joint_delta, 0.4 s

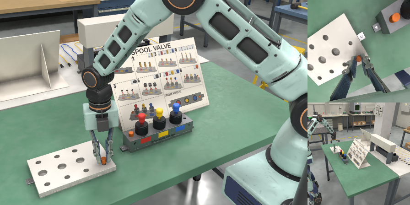R joints -41 48 -8 94 10 38 43, 467 310 51, 1 1 -100, -26 -96 -1, 17. Torso joints 444. Base. Camera -267 583 695, 74 -46 -50, -52 -86 2

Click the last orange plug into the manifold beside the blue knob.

R543416515534461549392483 B500500500
